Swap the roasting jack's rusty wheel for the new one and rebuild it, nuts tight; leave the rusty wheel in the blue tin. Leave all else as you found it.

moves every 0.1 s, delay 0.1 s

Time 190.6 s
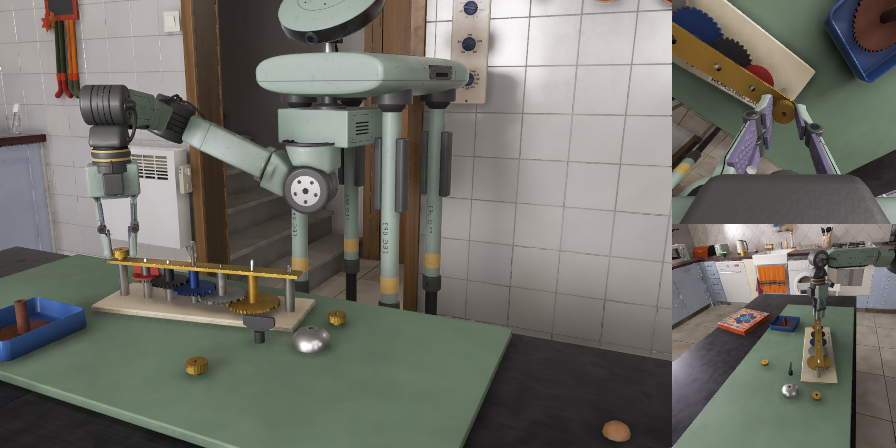C514 R404569495500600500406500465028e404519585

R500500500500477500509
R500500500500456500500e491519497
R500501500500444500500
R500501500500443500500
R500500500500443500500
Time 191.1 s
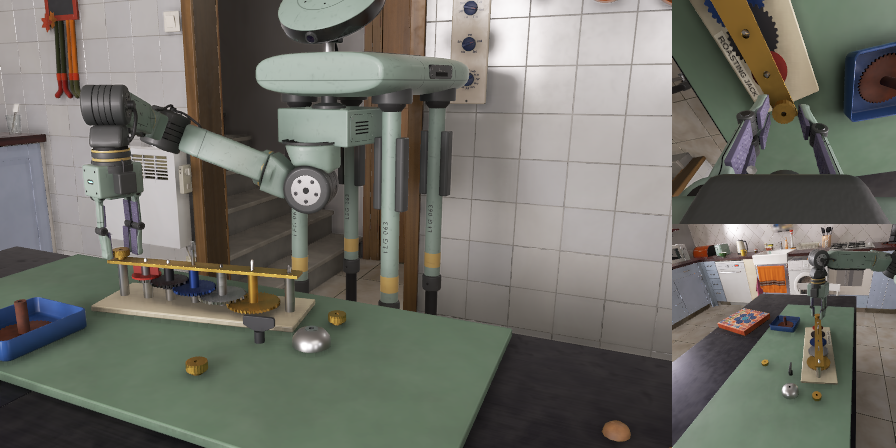C514 R404569495500600500445500417037e401525584

R501500499500442500500
R500500500500444500500e499503499
R500500500500443500500
R500500501500442500500e502495501
R500501500500442500500
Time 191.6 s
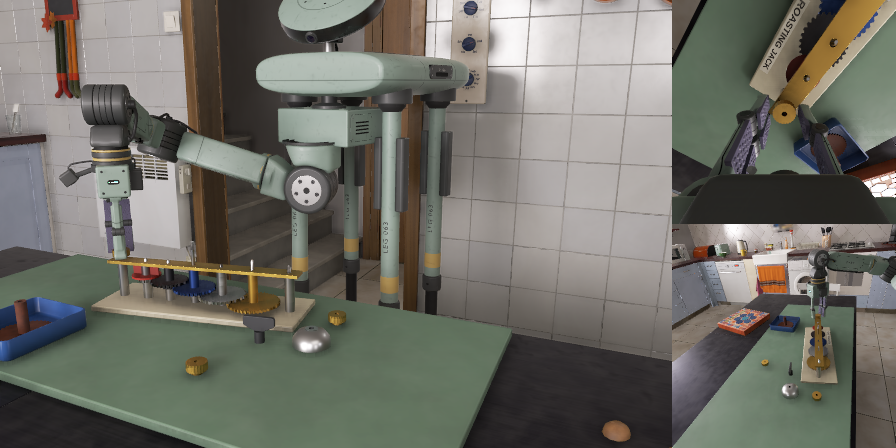C514 R404569495500600500545500411037e399530583

R500499500500443500500e501498501
R500500500500442500500e500499500
R500500501500442500500e500500500
R500500500500443500500e500499501
R500500500500443500500
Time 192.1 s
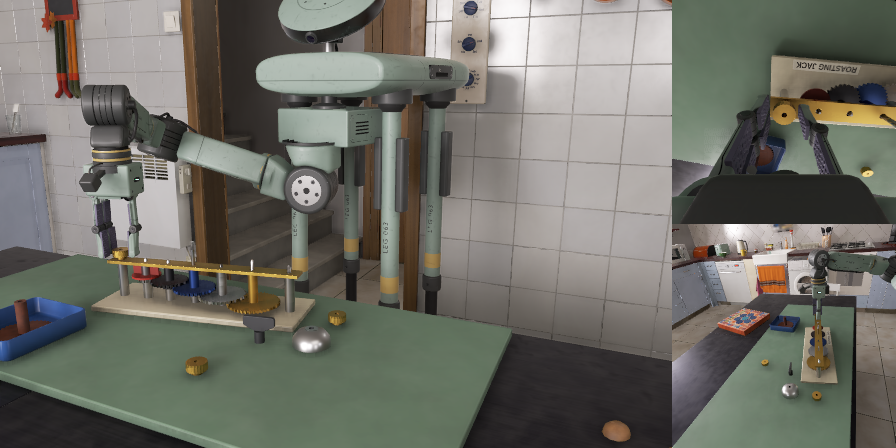C514 R404569495500600500600500494037e399530583

R500500500500443500500e501498501
R500501500500443500500
R500499500500443500500e501497501
R500500500500442500500e500499501
R500500501500443500500e500500500
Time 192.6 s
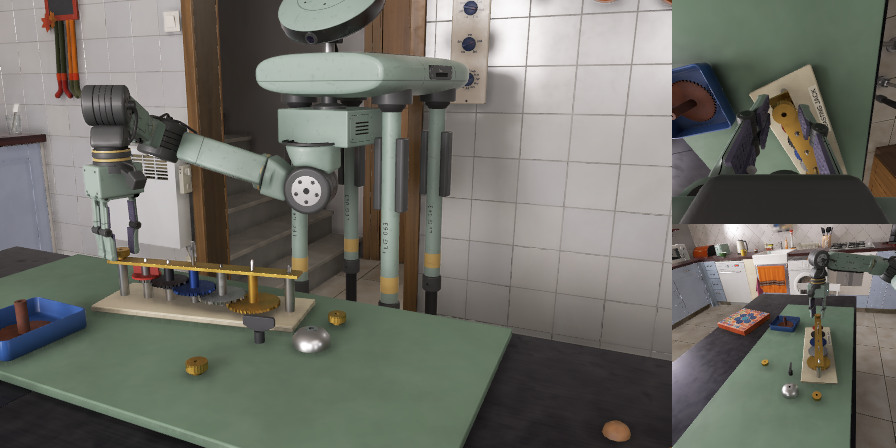C514 R404569495500600500555500583037e399530583

R500500500500442500500e501498501
R500500500500442500500
R500500500500442500500e501497500
R500501500500442500500
R499499500500443500500e500499500
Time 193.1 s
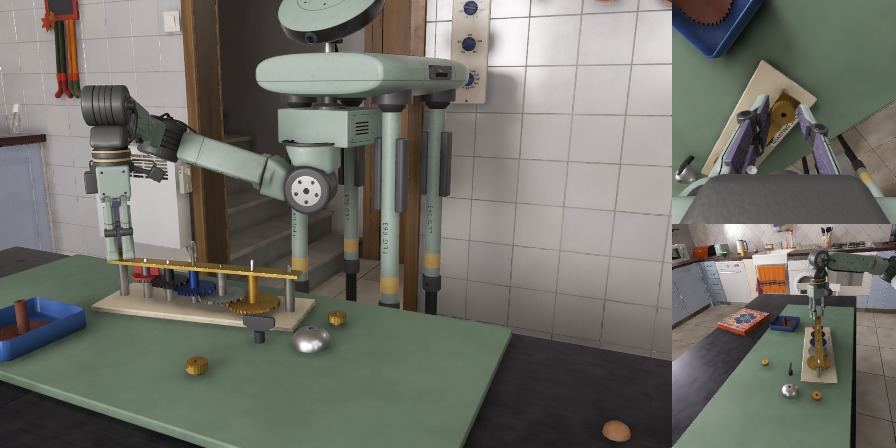C514 R404569495500600500455500589037e399530583

R500500499500444500500e500499500
R500500500500443500500
R500500500500450500487
R500500500500488500500
R500500500500531500500e504487503
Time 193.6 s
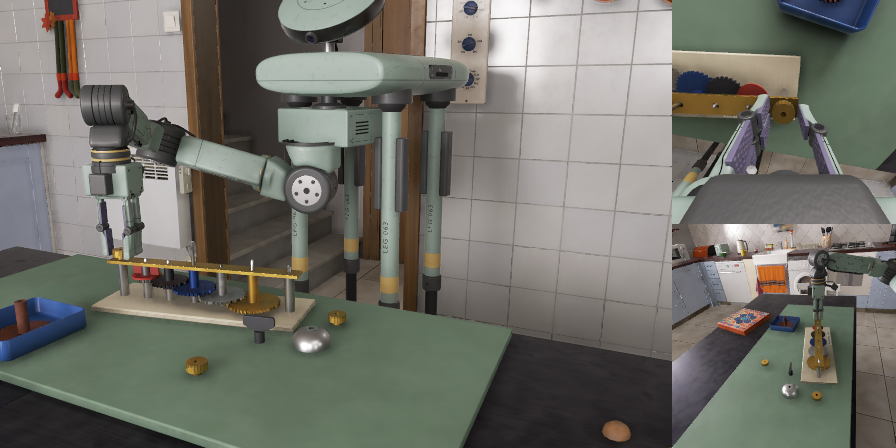C514 R404569495501600500401501517033e398533582

R500500500500554500500
R500500500500557500500
R500500500501558500500
R500500500501558500495
R500500500500558501500e506487502
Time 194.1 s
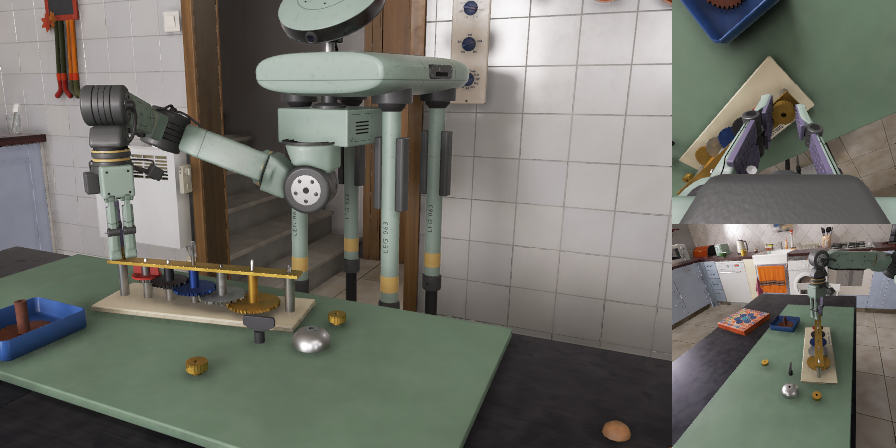C514 R404569495501600500457500590028e401525584

R500500500500557501500e503493501
R500500500500558500500e501498500
R500500500500558500500e500499500
R500500500500558500500e502497500
R500500500500558500500e501498500
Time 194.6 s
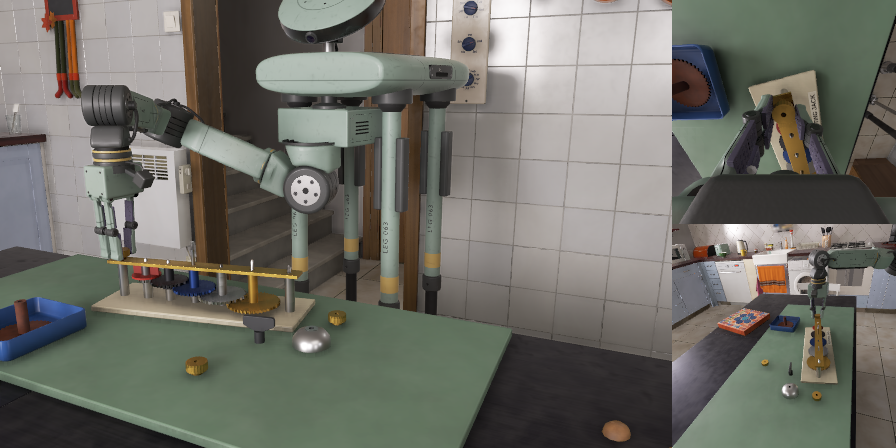C514 R404569495500600500557500582028e402521585

R500500500500558500500e501498500
R499500500500557500500e499502499
R499500500500557500500e500500500
R499500500500556500500e499501500
R500500500500557500500e500499500
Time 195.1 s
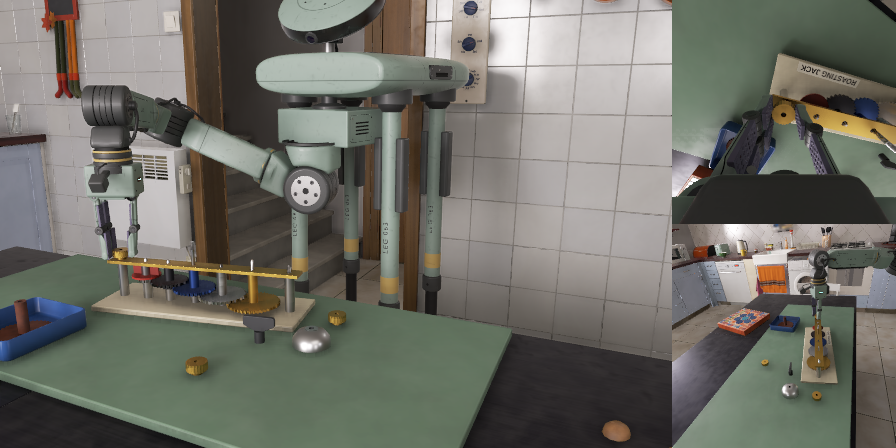C514 R404569495500600500600500492028e403521585

R500500500500557500500e499502500
R499500500500557500500e500501500
R499500500500558500500e499503500
R499500500500558500500e501498501
R499500500500557500500e500500501
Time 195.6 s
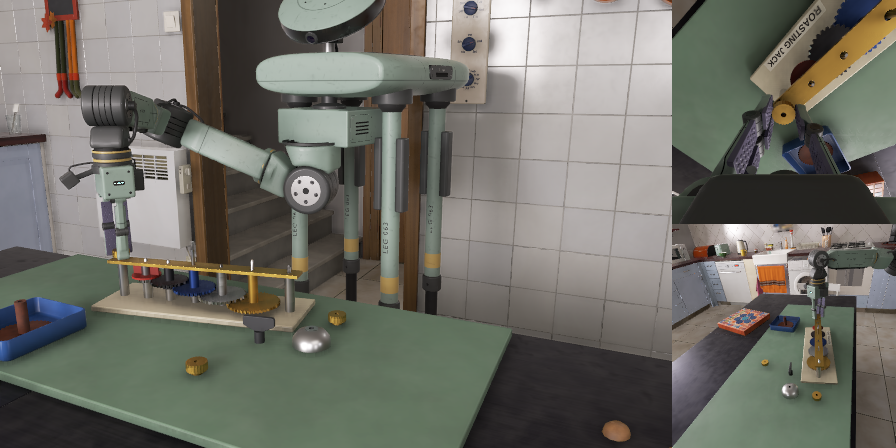C514 R404569495500600500543500410028e402521584

R499500501500558500500e501498501
R500500501500558500500e499502501
R500500501500558500500e500500501
R500500500500558500500e499502500
R500500500500558500500
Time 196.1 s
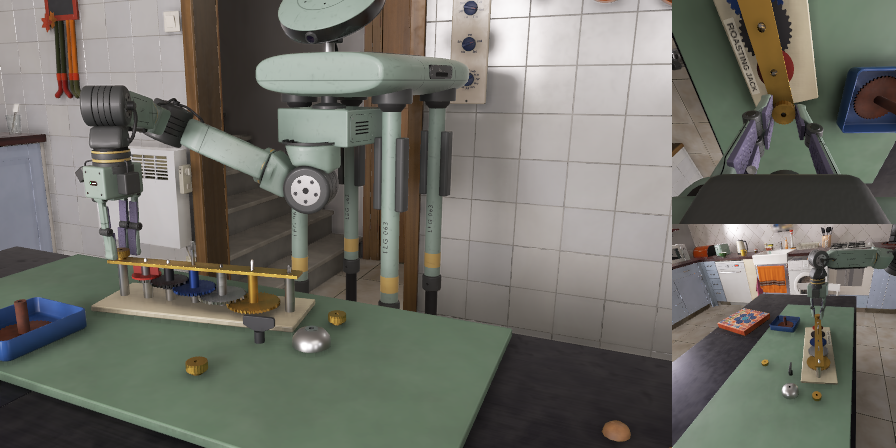C514 R404569495500600500444500417028e402521584

R500500501500553500500e506488503
R500500501500533500500
R500500500500513500500
hold
R500500500
